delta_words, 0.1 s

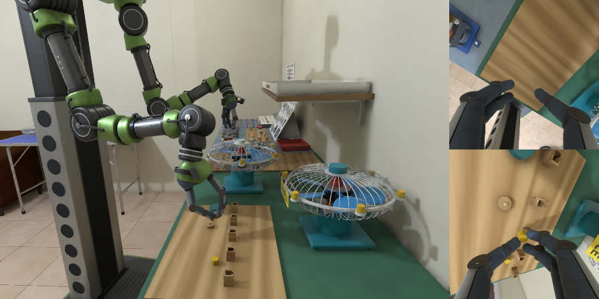R -34 328 625, 45 89 -12, 87 -40 28, 5, tips 0 -14 145, 12 12 147, -12 4 145. L 21 223 1306, 0 100 0, 45 0 -89, 32, tips 0 25 145, 12 -24 146, -12 -24 146. Base. Camera 407, -1 25 97, 100 3 0

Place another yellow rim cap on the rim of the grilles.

R left 7 up 10 away 50 tipaway 9 cw 20 tipright 6 close 5t500508497i500491496m500497499 L right 0 open 1t500500500i500500500m500500500 B500500500
